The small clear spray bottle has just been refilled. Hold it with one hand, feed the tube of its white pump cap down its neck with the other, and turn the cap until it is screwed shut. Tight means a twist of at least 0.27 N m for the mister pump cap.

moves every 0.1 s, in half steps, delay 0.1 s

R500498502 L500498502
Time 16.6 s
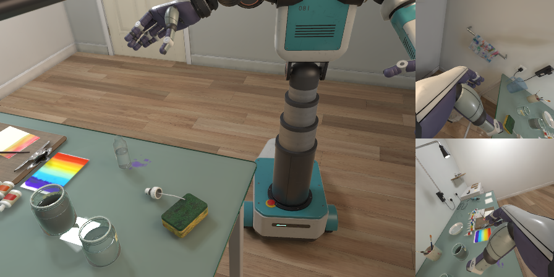C536 R463570438448555434423503563093t515490622i521603619m504605623r487605619l472601598e460511506 L578574374409540503487464592093t515510622i521397619m504395623r487394619l472399598e644610441

hold
R500500500i501500500r500493502l500498501
Ri502500500m501500500r500464501l501481507
Rm502500500r501442485l504457503
Rm502500500r503439464l509440482
Ri501500500r504462462l509452467
Rr503484472l507474470 L500500500
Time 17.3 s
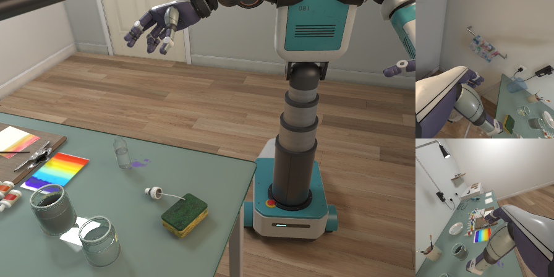C536 R463571438448555434423503563093t515490622i523603619m506605623r490540599l477547595e460511506 L578573374409540503487464592093t515510622i521397619m504395623r487394619l472399598e644610441

Rl503492484
Rl502498495
Rr500499498l501500498
Rr500500498 Li501500500r500508502l500502501
Li502500500m501500500r500536501l501519507
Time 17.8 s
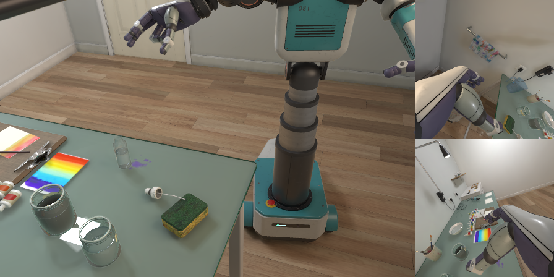C536 R463571438448555434423503563093t515490622i524603619m506605623r491531579l482532571e460511506 L578574374409540503487464592093t515510622i521397619m504395623r487395619l472399598e644610441

Li502500500m502500500r501558485l504543503
Lr503560464l509560482
Lr504538462l509548467
Lr503516472l507526470
Ll503508484
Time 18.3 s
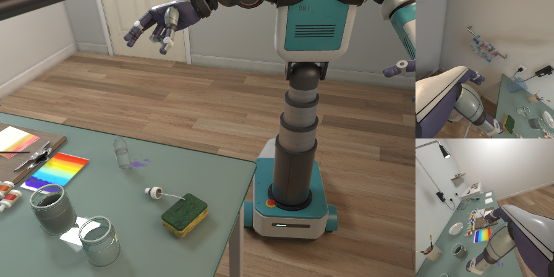C536 R463571438448555434423503563093t515490622i524603619m506605623r491532578l482532571e460511506 L578574374409540503487464592093t515510622i523397619m506395623r491466587l480464581e644610441

Lr500502494l502502495
R498502500500498500500t500504500i500497501m500496500 L496502503t500496500i500503501m500504500r500501497l501500498
R494506499500494500500t500507500i500494502m500493500e501496508 L491506508498500500500t500493500i500506502m500507500
R484516499500488500500t500510500i500491503m500490500e502494520 L479512516496502501500t500490500i500509503m500510500
R475524497502482500500t500511500i500492502m500489500e489508530 L466522525496504501500t500489500i500508502m500511500
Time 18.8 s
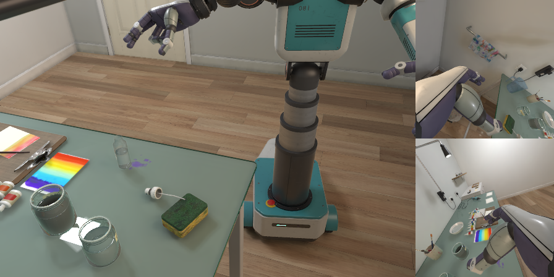C536 R462572437451555433421503561089t515495622i524599621m506600623r491532578l482532571e460511508 L577575375408540502487465593090t515505622i523401620m506400623r491469578l481468571e644612442

R464534495502474502500t500510500i500491502m500490500e472532546 L451534534494504501500t500490500i500509502m500510500
R456544492502468502500t500504500i500496501m500495500e463548560 L439540542492504501500t500496500i500504501m500505500
R453550491502464500500t500503500i500497501m500497500e468546567 L432546550492504501500t500497500i500503501m500503500
R451550489502464502500t500499500i500498500m500499500 L430548550491506504500t500501500i500502500m501500500l501500500
R451550489502464502500t500511500i499492501m500493500r500499497l501500498e489526561 L430550550491506504500t500489500i500508501m500506500r500501497l501500498
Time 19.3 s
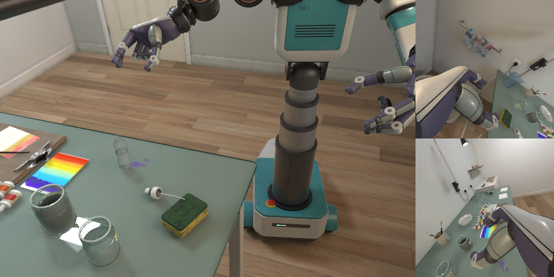C536 R452583435471556423407502536069t515506622i524590623m506589623r491532578l482532571e453521523 L561585385408539504491471595069t515494622i523410623m506411623r491469578l481468571e638624451

R451550489502464502500t500499500i500499500m500499500r500500499l501500500e496516552 L430550550492506501500t500501500i500501500m500501500r500500499l501500500e490534534
R458542492502468502500t500503500i500498500m500498500 L439540544492504501500t500497500i500502500m500502500e504520524
R471530495502476502500t500497500i500503500m500503500r500500501l500500501 L457530533494504501500t500503500i500497500m500498500r500500501e501514518
R477524496502484500500 L470524524
R473520499502486500500e489530530 L469522520496502503500
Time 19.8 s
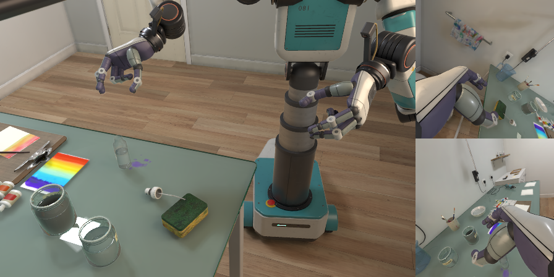C536 R442595432493558419400500509064t515508622i523587623m506587623r492532578l482532570e452523532 L546596396408538505496477597064t515492622i523413623m506413623r491469578l482468570e635630458

R476520501500486500500e478574555 L468520522496502503500e500510512
R480518500500486500500e477594561 L472518522496502501500e511500502
R485518497502486502500e483588552 L475518519496502501500e507502503
R487516496502486502500e491574538 L475518519496502501500
R485516499500486500500e496558533 L475518519496502501500
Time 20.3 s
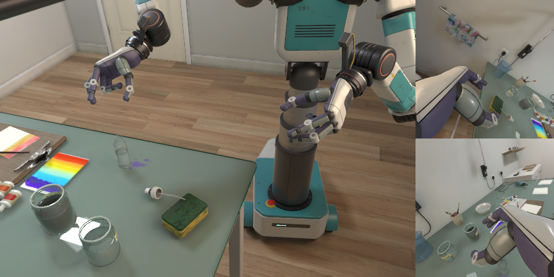C536 R437600431504559419400499495066t515507622i523588623m506588623r492531578l482532570e448544546 L538602402407537505498480598066t515493622i523412623m506412623r491469578l482468571e635632460

R484516501500486500500e499544525 L473516519496502501500e496506509
R480524504502480502500e503540528 L462526527496504501500e501502504
R473536509502472502500e506534531 L444540539494504501500e492510512
R467542518502466500500e510520529 L432548548492504501500e485512515
R468542526502464500500e508510523 L428550552490506502500e476518523
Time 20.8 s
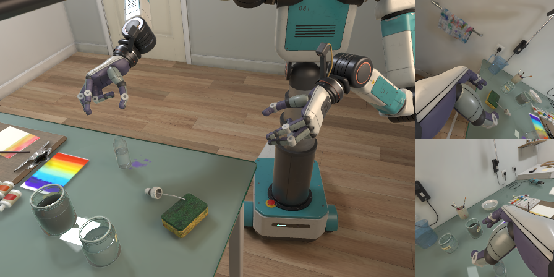C536 R432608432520560423403499474066t515507622i523588623m506588623r492531578l482532570e449554553 L526610410407536507501485599066t515493622i523412623m506412623r491469578l482468571e633634463

R473540530502464502500e505504513 L430550550490506502500e464524533
R475540527504462501500e499494496 L430552550493506503500e457526541
R472542526504462501500e492482477 L431552544493504503500e457522541
R474542523500464502500e486478458 L436554537492504501500
R483550519504464501500e484482448 L442556529492504501500
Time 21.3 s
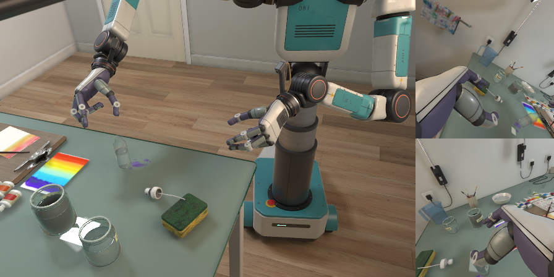C536 R425620440545563436418499442066t515507622i523588623m506588623r492531578l482532570e448551550 L507624423407535508506494600066t515493622i523412623m506412623r491469578l482468571e622640473

R489550508502464502500e480502437 L449556522492504501500
R498554502502468502500e483512442 L458550512494504501500
R504550497502474500500e486520450 L467542506496504501500
R507538497502482500500e488522459 L478530504
R507526497500488500500 L488518500498500500500
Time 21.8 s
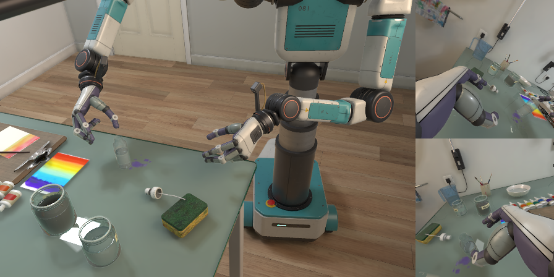C536 R424634442561564453438500421066t515507622i523588623m506588623r492531578l482532570e443554536 L494638427407535510510499599066t515493622i523412623m506412623r491469578l482468571e615642478

R504512497 L494506501
hold
R502500500
hold
hold
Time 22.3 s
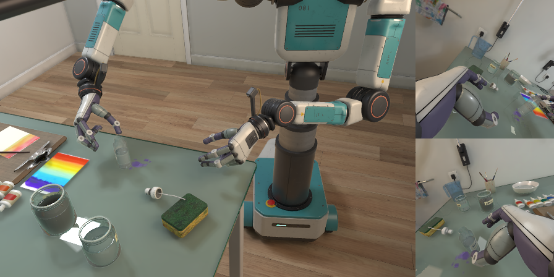C536 R424637442562564455441500419066t515507622i523588623m506588623r492531578l482532570e443556534 L493640427407535509510500599066t515493622i523412623m506412623r491469578l482468571e614642479

hold
R506502497t500503500i500501500m500498500
R511504492500498502500t500506500i500498500m500495500
R520510486
R529514482i500496500m500495500
R533516482i500496500m500495500
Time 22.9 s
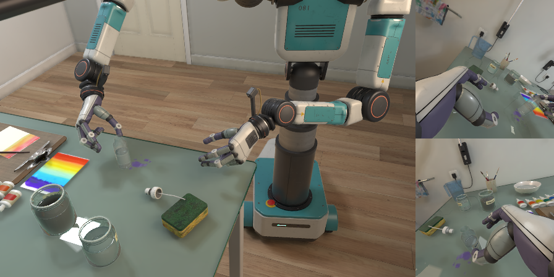C536 R428638439562564455442500419058t515512622i523586623m506584623r492531578l482532570e443557533 L493640427407535509510500599066t515493622i523412623m506412623r491469578l482468571e614642479

R529516482i500496500m500495500
R522512486t500501500i500496500m500495500
R514506489t500502500i500496500m500495500
R507502495t500503500i500496500m500495500
Rt500503500i500496500m500495500
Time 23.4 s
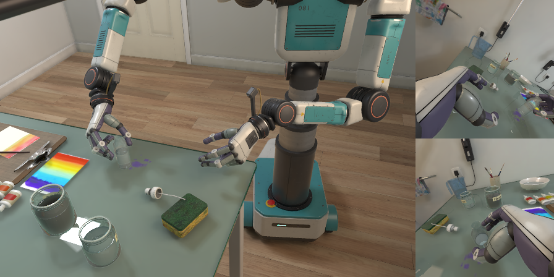C536 R434642435562564455442500419048t515515622i523580623m506576623r492531578l482532570e443559532 L493640427407535509510500599066t515493622i523412623m506412623r491469578l482468571e614642479

Rt500503500i500496500m500495500
Ri500495500m500495500
Rt499503500i500495500m500495500
Rt499503500i500494500m500495500
Rt500505500i500494500m500495500
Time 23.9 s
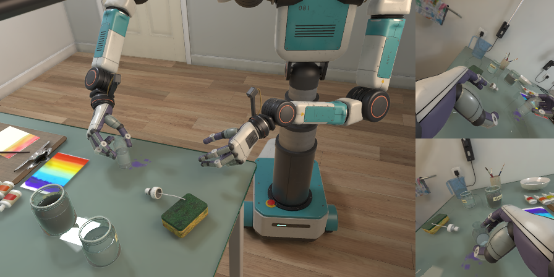C536 R434642435562564455442500419037t515519622i523573623m506569623r492531578l482532570e443559532 L493640427407535509510500599066t515493622i523412623m506412623r491469578l482468571e614642479

Rt500506500i500494500m500494500
Rt500501500i500494500m500500499
Rt500501499i500494500
Rt500505499i500498500m500497499
Rt501515497i500495499m500492498r500499498l501500499
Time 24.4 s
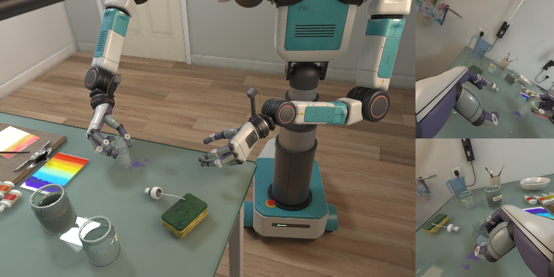C536 R434642435562564455442500419033t515519623i524566623m506567623r492531578l482532570e443559532 L493640427407535509510500599066t515493622i523412623m506412623r491469578l482468571e614642479

Rt502524494i499491498m500488497r500499496l501499496
Rt503529491i498487497m500486495l502499496
Rr500499496l502499496e501492494
Rm499486494r500499496l502500496
Rr500499496l501499496e500488490
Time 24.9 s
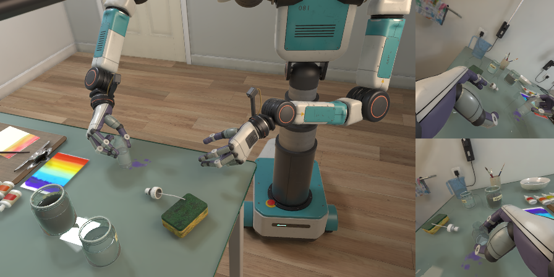C536 R434642435562565455442500419029t515521622i523565623m507566623r492530574l483531566e442558531 L493640427407535509510500599066t515493622i523412623m506412623r491469578l482468571e614642479

Rm499485494r500499496l501499496 L500500500
R500500502r500499496l501499496e500490488
Rr500499496e499488484
Rr500499496l500500498e499488484
Rr500499496e500490488
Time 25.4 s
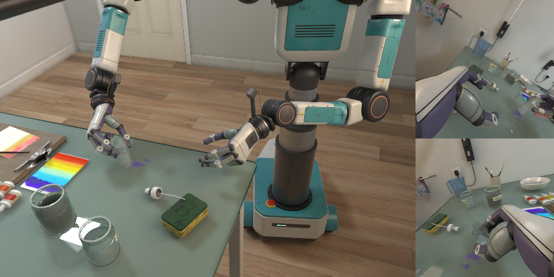C536 R434642435562565455442500419029t516521623i523565623m507565623r492529569l484530559e442555527 L493640427407535509510500599066t515493622i523412623m506412623r491469578l482468571e614642479

Re501486485
Rr500500497l500501499e501486482
Re501488482
Re501488484
Rr500501498e502484477
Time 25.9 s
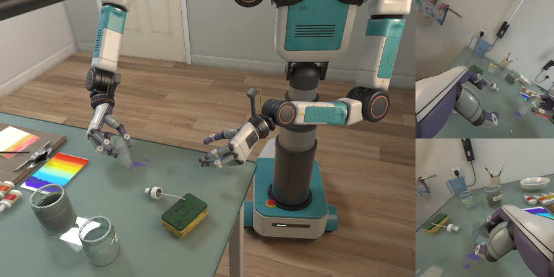C536 R434642435562564455442500419029t516521623i523565623m507565623r492528566l483531557e442552523 L493640427407535509510500599066t515493622i523412623m506412623r491469578l482468571e614642479

Re503480475
Re503484473
Re504482469
Re506480466
Re505484464
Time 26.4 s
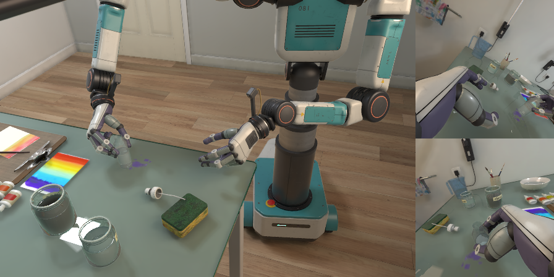C536 R434642435562565455442500419029t516521623i523565623m507565623r492529565l483531557e443547514 L493640427407535509510500599066t515493622i523412623m506412623r491469578l482468571e614642479

Re505488473
hold
R500498502
R500496502
R506490499
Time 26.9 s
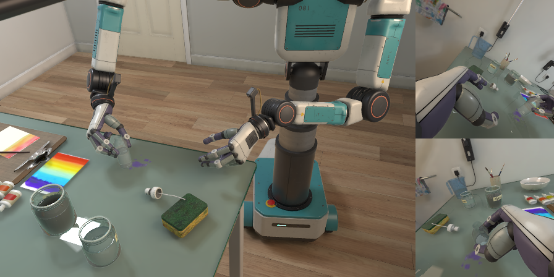C536 R434642436562564455442500419029t516521623i523565623m507565623r492529565l483531557e444545511 L493640427407535509510500599066t515493622i523412623m506412623r491469578l482468571e614642479

R514486497
R526484497
R542484496
R559486491
R573490490
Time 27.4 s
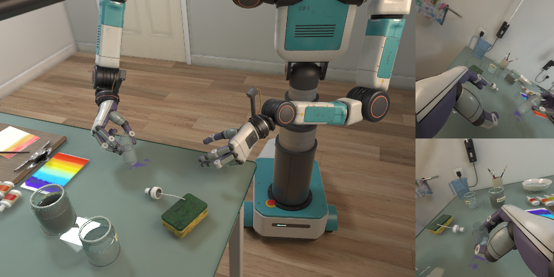C536 R441638434562565455442500419029t516521623i523565623m507565623r492529565l483531557e445540512 L493640427407535509510500599066t515493622i523412623m506412623r491469578l482468571e614642479

R579494489e503488506
R581496489e501494506
R581500489
R577504489
R571506491
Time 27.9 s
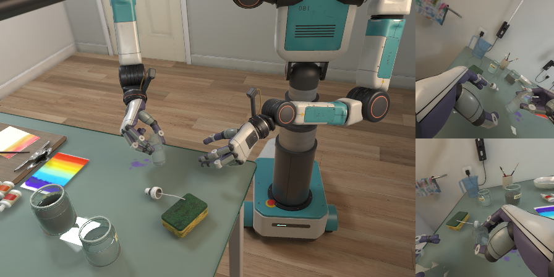C536 R463638431562565455442500419029t516521623i523565623m507565623r492529565l483531557e445541515 L493640427407535509510500599066t515493622i523412623m506412623r491469578l482468571e614642479

R563508490
R550512495
R534512498
R520510498t501527492i499488497r499500498l501500500
R508508499
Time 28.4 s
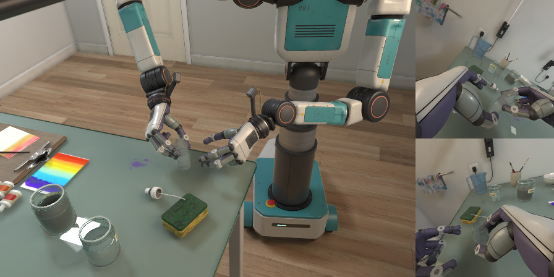C536 R476641429562565455442500419029t516521623i523565623m507565623r492529565l483531557e443547515 L493640427407535509510500599066t515493622i523412623m506412623r491469578l482468571e614642479

R502506500
hold
R500500500
hold
hold
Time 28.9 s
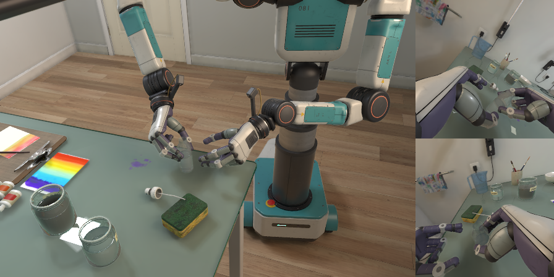C536 R477642429562564455442500419029t515521623i524564623m507565623r492529564l483531556e443548515 L493640427407535509510500599066t515493622i523412623m506412623r491469578l482468571e614642479

R500502502t501514497i499495499m499492497r500500499l500500501
Rt499500500i500499500m500501500r501500500l501500500
Rt500499500i500501500r499500500l501500500
R500502500r499500500l501500500
Rt500500499i500501500m500501500l499500500
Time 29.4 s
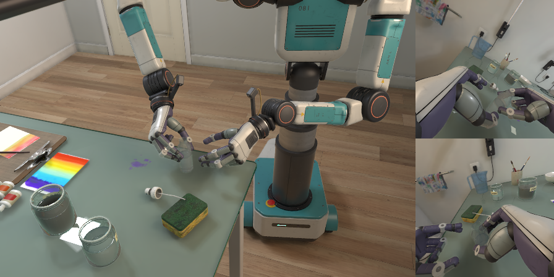C536 R477642429562564455442500419033t515519623i524566623m507567623r492529565l483531556e443549515 L493640427407535509510500599066t515493622i523412623m506412623r491469578l482468571e614642479

Rt499499500m500501500l500500501
R500500500502500500500t499496500i500505500m500505500
R500498502t499494500i500510500m500510500r500500503l500500506
R497494505t500494499i500512499m500512499r500502509l500500505
R491490508498500500500t500495499i500511499m500510499l500501509
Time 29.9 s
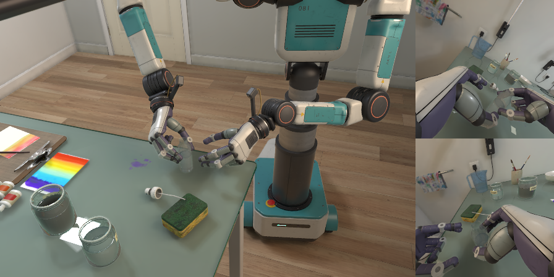C536 R477642429562565456442501419045t515514623i524574623m507574623r492529567l482530559e443548515 L493640427407535509510500599066t515493622i523412623m506412623r491469578l482468571e614642479

R480484512t500498500i499506500r500501506l500501505
R471482518t500501500r500501505l500502507
R461480511503498504500r500501503l500501506
R455480498505496507500r500501503
R451484479506494509500e508478486
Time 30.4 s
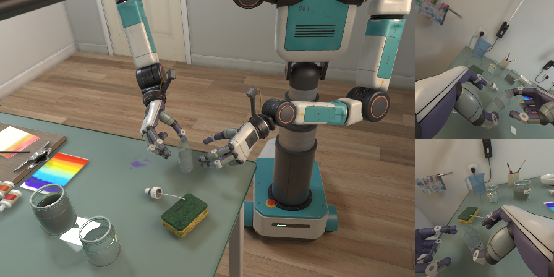C536 R469638432561566457443500418054t515513622i523582623m507582622r492531577l482532569e445539515 L493640427407535509510500599066t515493622i523412623m506412623r491469578l482468571e614642479

R452492462509494513500
R461500446509492515500
R476504437509492515500
R487510433509494515500e496534466
R495514432509494515500e507512438
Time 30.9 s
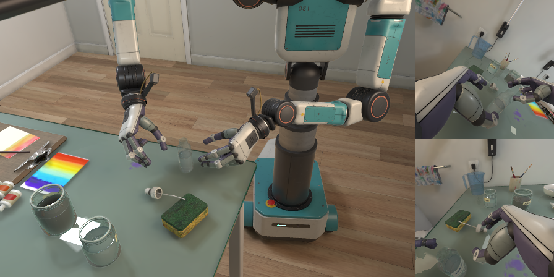C536 R459638419555576467448500414054t515513622i523582623m507582622r492531578l482532570e445543509 L493640427407535509510500599066t515493622i523412623m506412623r491469578l482468571e614642479

R502516435507494513500e514502424
R505512442506494511500
R503508461503496507500
R502502477501498504500
R500500490
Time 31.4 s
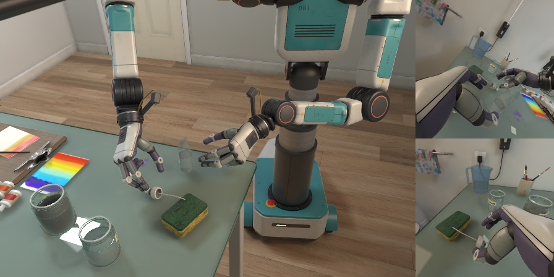C536 R460642405549583474453501412054t515513622i523582623m507582622r492531578l482532570e448544494 L493640427407535509510500599066t515493622i523412623m506412623r491469578l482468571e614642479

hold
hold
hold
hold
hold
hold
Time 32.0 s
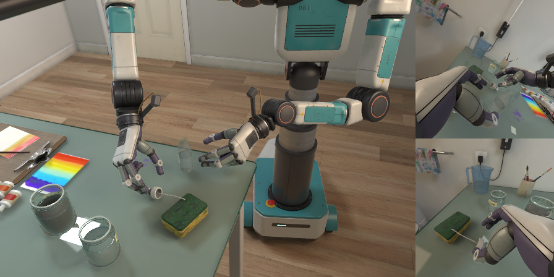C536 R460642404549583474453500412054t515513622i523582623m507582622r492531578l482532570e448544493 L493640427407535509510500599066t515493622i523412623m506412623r491469578l482468571e614642479

R500498502
hold
hold
hold
R500504500t500503500i500499500m500497501 L496500501t500495500i500501500m500503500
R500510500t500505500i500497500m500496501 L490500502t500494500i500502500m500505500e494496491
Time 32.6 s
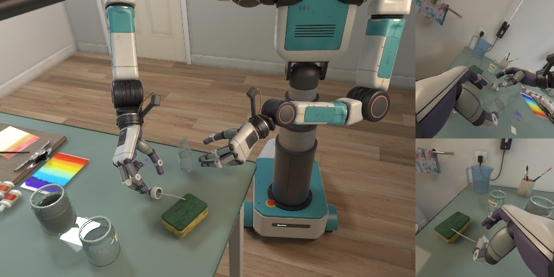C536 R460642404549583474453500412053t515513622i523582623m507581623r492531578l482532570e448544493 L493640427407535509510500599065t515492622i523412623m506413623r491469578l482468571e614642479

R500522500m500495500 L480502504i500503500m500505500e491492483
R500530500m500494500 L472504503i500504500m500505500e484490481
R500534500i500497500m500494500 L466506504i500504500m500505500e478488480
R500532500t500501500i500496500m500495500 L464506505500500502500i500504500m500505500e476486480
R500522500t500502500m500494500 L466504504t500499500i500504500m500505500e476486482
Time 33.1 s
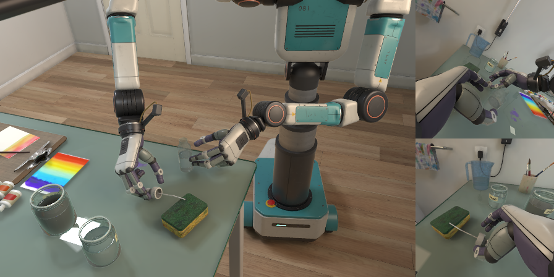C536 R460650404549583474453500412042t515518622i523577623m507573623r492531578l482532570e449548489 L485641428406534509510500599053t515486622i523418623m506421623r491469578l482468571e609639474

R500512500t500502500i500495500m500494500 L470504504t500498500i500504500m500505500e477486484
R500504500t500504500i500493500m500494500 L478504504t500497500i500504500m500505500e485488487
Rt500505500i500493500m500494500 L486500503t500497500i500504500m500505500e491492487
Rt500505500i500493500m500494500 Lt500497500i500504500m500505500e497496493
Rt500505500i500493500m500494500 Lt500497500i500505500m500505500
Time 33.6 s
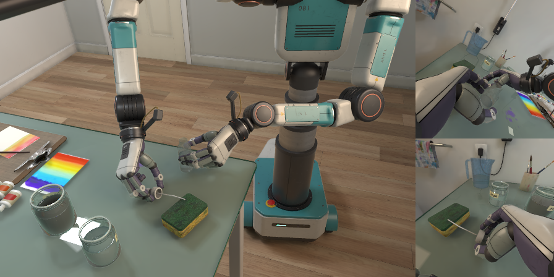C536 R460652404549583474453500412028t515523622i523568623m507564623r492531578l482532570e449549488 L480642429406534510510500599042t515483622i523424623m506429623r491469578l482468571e605637470

Rt500505500i500493500m500494500 Lt500497500i500505500m500505500
Rt500499500i500493499m500500499 Lt499495500i500506500m500505500
R500500500t500506498i500496499m499497498r500500499 Lt499495500i501506500m500506500
Rt502518494i499493498m499493496r500499496l501500497 Lt500499500i501506500m500500499
Rt503528490i498490497m499488495l501499496 L500500500t500500499i500506500m500500499
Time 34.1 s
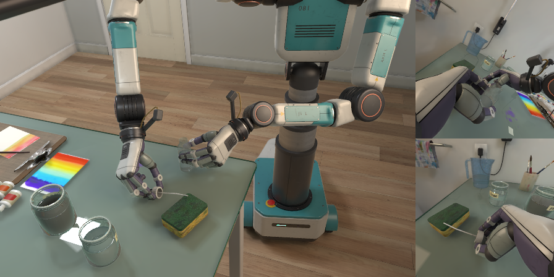C536 R460652404549583474453500412021t515525622i524563623m506559622r492531578l482532570e449549488 L480642429406534510510500599033t515481623i524432623m506433624r491469578l482468571e605637470

Rt503527490i498487496r500499496l502499496 Li500506500
Rt503525491i498486496m499488495r500499496l502499496 Lt500490498i499503499m500505499r500500499
Ri498485496r500499496l501500496 Lt501479495i499506498m500509497r500501497l501500497
Rr500499496l501499496 Lt502471492i498511497m500513496r500501496l502501496
R500492500502502500500r500499496l501499496 Lt502471491i498513496m499514495r500501496
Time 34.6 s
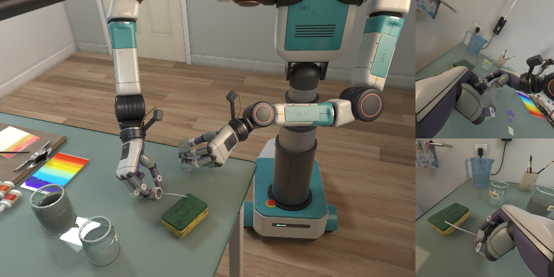C536 R460652404549583474453500412019t515526622i524563623m506558622r492529572l484531562e449549488 L480642429406534510510500599030t515479622i524434623m506434623r492470576l482468568e605637470

R500486502504504497500r500499496 Lr500501496l502501496
R500476502507506493500r500499496l500500498 Lr500501496l501501496
R502466502510510490500r500499496e503470507 Lr500501496l501501496
R505462503513516485500e515452491 Lr500501496l501501496
R505460505517518483500r500500496l500501499 Lr500501496l501500497e502496491
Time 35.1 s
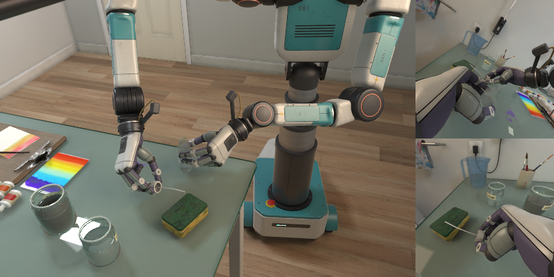C536 R460645405554581476446511417019t515526622i524563623m506558622r492528567l483530559e450543489 L480642429406534510510500599030t515479622i523434623m505434623r492471571l484470562e605636470

R505466507521520480500 Lm500514494r500501496l501500497
R506470509523522479500 Lr500501496e505494485
R506470509523524479500e564438441
R506472509523524479500e555452455 Lr500500496l500499499e503492485
R506474511522524477500r500501498l501500500e552460462
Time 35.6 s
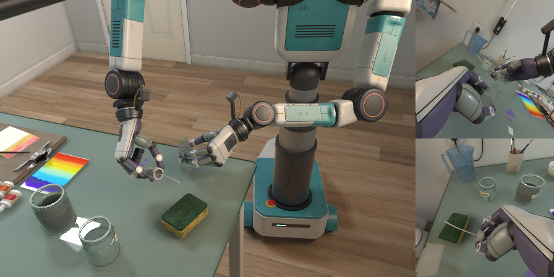C536 R462636407564574479435537434019t515526622i524563623m506558622r492528565l483531557e465525475 L480642429406534510510500599030t515479622i523435623m506434623r492472567l484470558e606635467

R506474511522522477500e549468466 Le504492487
R506474511521522480500e537474479
R506474511521524480500e520478496 Le503492485
R506474511522524477500e507482507 L500500502
R506472511522524477500e502486510 Le503492485
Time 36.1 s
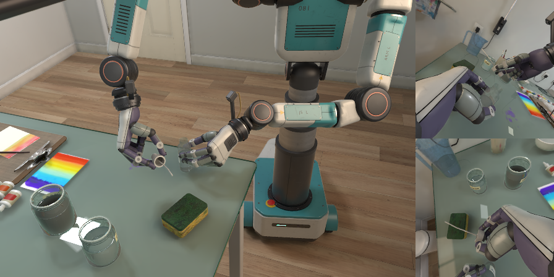C536 R464629410573565479433562458019t515526622i524563623m506558622r493529565l483531557e473518471 L480642429406534509510500599030t515479622i523435623m506434623r492472565l483469557e607633464

R506474511522522477500e502486512
R506474511523522479500e502488510 Le503492485
R506474511521522480500e502488510
R506472511521524480500e500490510 L500502500e502490487
R506472511522524477500e500492508 Le501488485
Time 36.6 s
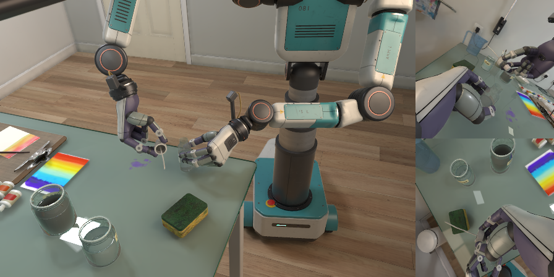C536 R466622413580554474441580487019t515526622i524563623m506558622r493529565l483531557e473515475 L480642429406534510510500599030t515479622i524435623m506434623r492472565l483469557e608631460

R508474511522522477500e499494506
R508474511521522480500e501494506 Le502492487
R508474511521522480500e501494506
R506474511520522478500e499496506 Le502490487
R507474513520522478500e499496506
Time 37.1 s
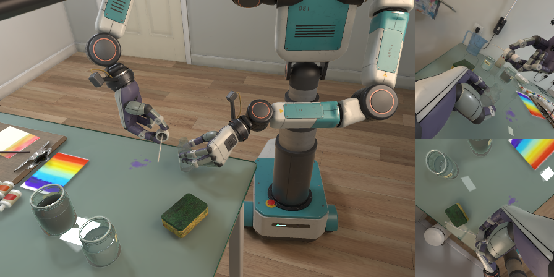C536 R468614416583543466459590515019t515526622i524563623m506558622r493529565l483531557e473513476 L480642429406534509510500599030t515479622i524435623m506434623r492472565l483469557e608628457

R507474513523522479500e499496506 Le502490487
R509474513523522479500e499496504
R508478511520522478500e495500507
R508482511520522478500e492502510
R507486513521522480500 L500502500
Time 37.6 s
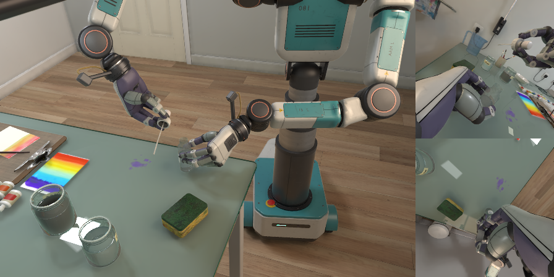C536 R470608419583535456484590540019t515526622i524563623m506558622r493529565l483531557e472512478 L480642429406534510510500599030t515479622i524435623m506434623r492472565l483469557e608627455

R509490513521522480500
R509496513520522478500
R506498511520522478500
R506498511522522477500e480514512
R509498513523520479500e477512519 Lt500472491r500499498l500499500
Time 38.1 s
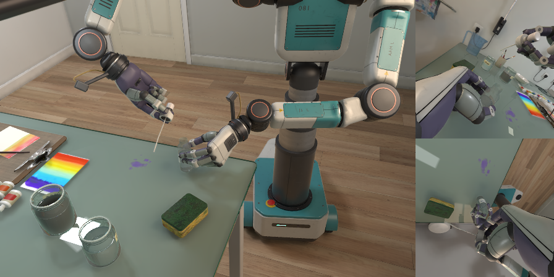C536 R472606422578528445512580558019t515526622i524563623m506558622r493529565l483531557e470514479 L480642429406534510510500599030t516479622i524435623m506434623r492472565l483469557e608627456

R509498513521520480500
R508496511520522478500
R509498513520522478500 L500504500
R509498513521522480500
R509498513521522480500
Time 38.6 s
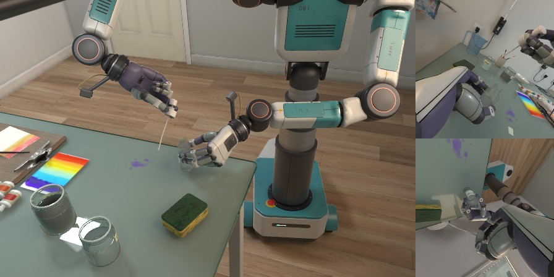C536 R474605425571526435539562567019t515526622i524563623m506558622r493529565l483531557e467516481 L480642429406534510510500599030t515479622i524435623m506434623r492471564l483468557e608627456

R508496511521522480500e485506517
R508496511523522479500m500488494r499500498e479508526
R509496513522522477500
R510496510520522478500
R508498511521522480500
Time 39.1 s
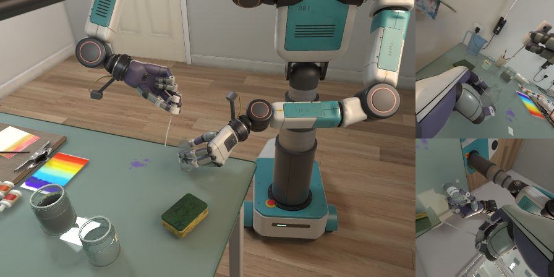C536 R476605427561527426564538567019t515526622i524563623m507558622r492529564l483531556e464518485 L480642429406533510510500599030t515479622i524435623m506434623r492471564l483468557e608627456

R509496513521522480500
R509496513521522480500
R508496511521522480500
R508496509521522480500e488502523
R508496509517518483500e482502534
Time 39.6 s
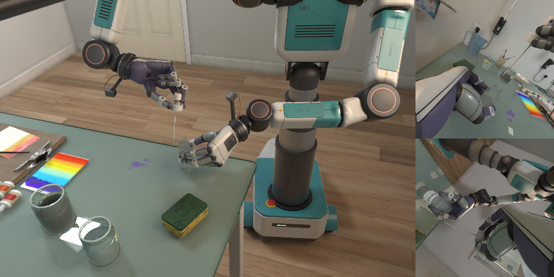C536 R478604430550532419582511556019t515526622i524563623m507558622r492529564l483531556e462517489 L480642429406533510510500599030t515479622i524435623m506434623r492471564l483468557e608627455

R506498509513514485500e486502525
R503498506508510490500
R502498502505506495500
hold
hold
